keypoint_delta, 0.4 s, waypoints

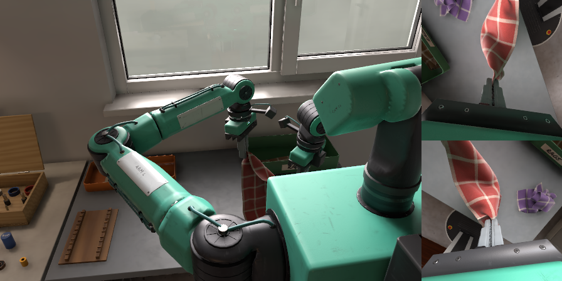R 228 621 787, -6 99 12, 67 -5 74, 2. L 73 594 884, 8 100 -4, -53 1 -85, 2. Base. Camera 829, -2 52 85, 100 4 0

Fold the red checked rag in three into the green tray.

R507463532500500496494497511 L489458499495502511490500523 B500500500
